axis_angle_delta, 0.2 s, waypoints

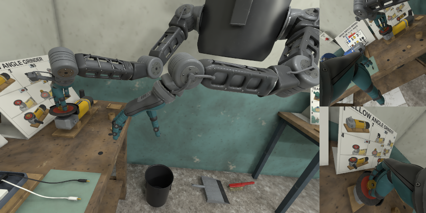R 557 -556 131, -1 -4 -100, -41 -91 4, 26, tips 8 24 123, 24 63 125, 4 67 126, -10 43 56. L 577 -175 164, 0 0 -100, -46 89 0, 96, tips 15 12 123, 21 -106 124, 4 -106 125, -13 -107 122. Base. Camera 890 15 427, -83 -35 -43, -43 90 10

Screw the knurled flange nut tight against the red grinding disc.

right position: -0.2 0.1 -0.3; rotation: -0.01 0.17 0.98 0.5; gripper: 2.4; thumb: -0.1 -0.1 0.0; index: 0.0 0.1 0.0; middle: 0.0 0.1 0.0; ring: 0.0 0.0 0.0
left position: -0.1 0.1 0.0
base: 0.0 0.0 0.0
